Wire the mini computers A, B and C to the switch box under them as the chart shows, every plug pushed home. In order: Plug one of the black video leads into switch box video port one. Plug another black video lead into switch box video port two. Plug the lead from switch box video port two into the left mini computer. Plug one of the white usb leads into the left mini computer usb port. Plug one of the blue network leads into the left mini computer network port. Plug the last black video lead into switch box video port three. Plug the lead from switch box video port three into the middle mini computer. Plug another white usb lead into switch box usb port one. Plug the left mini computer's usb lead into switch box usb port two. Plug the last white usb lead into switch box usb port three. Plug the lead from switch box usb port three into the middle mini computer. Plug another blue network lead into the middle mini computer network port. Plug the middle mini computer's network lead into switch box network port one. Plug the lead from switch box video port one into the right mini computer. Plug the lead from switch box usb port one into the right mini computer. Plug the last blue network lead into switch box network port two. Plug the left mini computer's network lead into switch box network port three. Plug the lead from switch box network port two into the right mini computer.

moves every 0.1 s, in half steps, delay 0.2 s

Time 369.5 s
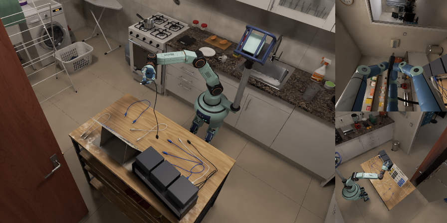C547 R483744532487496401542590491006t500486646i509506645m497508643e575753616

R503512495492504512500
R505516496492506512500
R516534492494506505500
R529552484496506501500
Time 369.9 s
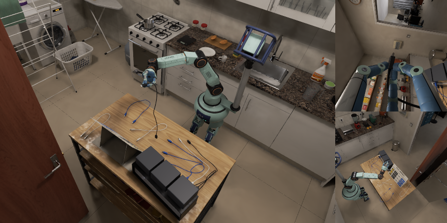C547 R484748530486488402534593484006t500486646i509506645m497508643e576752615

R541564477497504497500
R548568473499502496500
R552570472500502497500
R551570474502504499500t500520489i481488486m514485488
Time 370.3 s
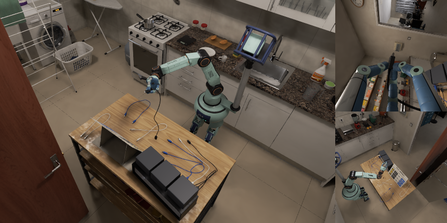C547 R491759527482485403533592480006t500486646i509506645m497508643e582749614

R552570472t500519489i482488487m513486489
R554572474504502499500t500518490i483489488m511487490
R552570475504502499500
R552570478504504499500t500519489i482488487m513486489
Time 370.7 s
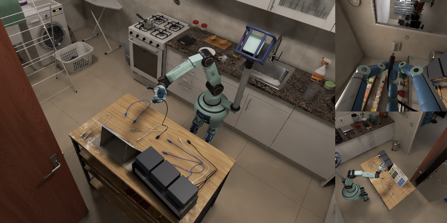C547 R501773522480486403533592480006t500486646i509506645m497508643e587747613

R553570480507502499500t500518490i483489488m511487490
R555570478510502500500
R556570480510502500500t500519489i482488487m513486489
R554568481510500500500t500518490i483489488m511487490
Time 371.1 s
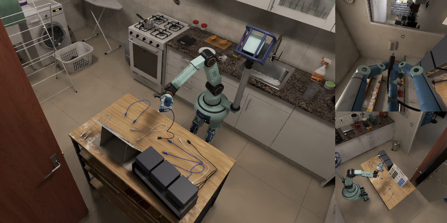C547 R514791516477491403533593483006t500486646i509506645m497508643e591746611

R556570483510500500500
R556572483510498500500
R556570480513496500500
R557572479513496500500
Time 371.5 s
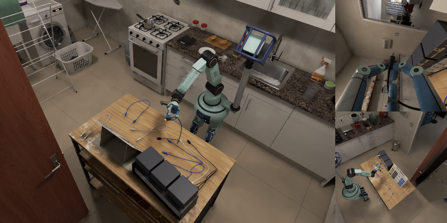C547 R527806512476498403533594490006t500486646i509506645m497508643e592746608

R555570475512496498500t500519489i482488487m513486489
R554572471512494498500t500518490i483489488m511487490
R550572464511492501500
R547570459511492501500
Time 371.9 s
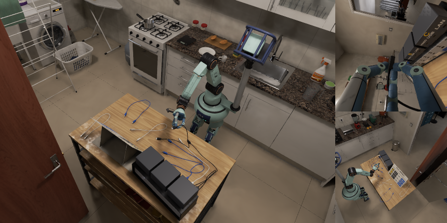C547 R539822507479507402534594499006t500486646i509506645m497508643e592747604

R543570454510490500500
R540570451509490498500
R536572447507490499500
R530570442504490499500
